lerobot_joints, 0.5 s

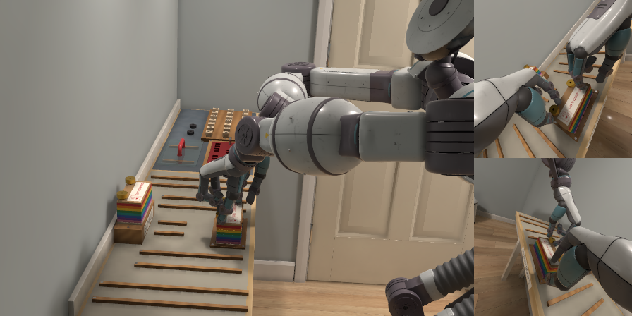R joints 118 38 -87 123 53 -47 43, 643 118 68, 13 25 -96, 55 78 28, 16, tips 22 32 153, 23 84 155, 9 54 93. L joints -18 117 47 120 87 -37 23, 694 232 79, 0 -3 -100, -82 57 -2, 2, tips 4 -42 152, 41 -73 154, 8 -55 97. Torso joints 284. Base. Camera 616 1489 681, 3 -94 -35, -100 -5 4
{"right_j1.pos": 118.2, "right_j2.pos": 37.8, "right_j3.pos": -87.0, "right_j4.pos": 123.1, "right_j5.pos": 52.7, "right_j6.pos": -46.6, "right_j7.pos": 42.9, "right_grip.pos": 14, "right_thumb_x.pos": 22.0, "right_thumb_y.pos": 32.2, "right_thumb_z.pos": 152.9, "right_index_x.pos": 22.6, "right_index_y.pos": 83.7, "right_index_z.pos": 154.9, "right_middle_x.pos": 8.8, "right_middle_y.pos": 54.4, "right_middle_z.pos": 92.8, "left_j1.pos": -17.9, "left_j2.pos": 117.4, "left_j3.pos": 47.2, "left_j4.pos": 119.5, "left_j5.pos": 86.6, "left_j6.pos": -37.4, "left_j7.pos": 23.0, "left_grip.pos": 2, "left_thumb_x.pos": 4.1, "left_thumb_y.pos": -41.8, "left_thumb_z.pos": 152.5, "left_index_x.pos": 40.8, "left_index_y.pos": -73.5, "left_index_z.pos": 154.2, "left_middle_x.pos": 7.9, "left_middle_y.pos": -55.5, "left_middle_z.pos": 97.2, "t1.pos": 283.6, "forward.pos": 0.0, "left.pos": 0.0, "turn_left.pos": 0.0}

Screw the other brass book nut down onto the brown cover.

{"right_j1.pos": 118.3, "right_j2.pos": 37.5, "right_j3.pos": -87.4, "right_j4.pos": 122.8, "right_j5.pos": 53.1, "right_j6.pos": -47.0, "right_j7.pos": 42.8, "right_grip.pos": 13, "right_thumb_x.pos": 21.8, "right_thumb_y.pos": 32.1, "right_thumb_z.pos": 152.9, "right_index_x.pos": 22.7, "right_index_y.pos": 80.9, "right_index_z.pos": 154.6, "right_middle_x.pos": 8.7, "right_middle_y.pos": 54.3, "right_middle_z.pos": 92.8, "left_j1.pos": -17.9, "left_j2.pos": 117.4, "left_j3.pos": 47.2, "left_j4.pos": 119.4, "left_j5.pos": 86.7, "left_j6.pos": -37.4, "left_j7.pos": 22.8, "left_grip.pos": 4, "left_thumb_x.pos": 22.1, "left_thumb_y.pos": -42.9, "left_thumb_z.pos": 150.6, "left_index_x.pos": 24.1, "left_index_y.pos": -71.9, "left_index_z.pos": 152.3, "left_middle_x.pos": 7.9, "left_middle_y.pos": -55.5, "left_middle_z.pos": 96.5, "t1.pos": 283.4, "forward.pos": 0.0, "left.pos": 0.0, "turn_left.pos": 0.0}
